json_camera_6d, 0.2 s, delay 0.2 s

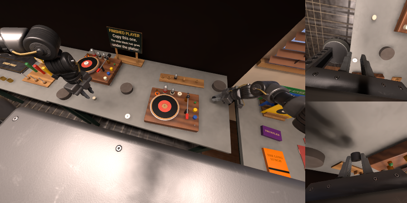R 454 -25 804, -41 13 90, -61 69 -38, 27. L -342 -40 596, 0 49 87, 35 -81 46, 26. Base. Camera 752, 0 -49 -87
{"right": {"position": [0.454, -0.025, 0.804], "rotation": [0.672, 0.711, 0.204, -0.613, 0.690, -0.385], "gripper": 0.027}, "left": {"position": [-0.342, -0.040, 0.596], "rotation": [-0.937, -0.304, 0.171, 0.349, -0.815, 0.463], "gripper": 0.026}, "base": [0.000, 0.000, 0.000]}

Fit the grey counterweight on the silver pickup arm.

{"right": {"position": [0.402, -0.041, 0.792], "rotation": [0.962, 0.210, 0.174, -0.102, 0.869, -0.485], "gripper": 0.000}, "left": {"position": [-0.343, -0.040, 0.596], "rotation": [-0.937, -0.304, 0.172, 0.349, -0.815, 0.463], "gripper": 0.026}, "base": [0.000, 0.000, 0.000]}
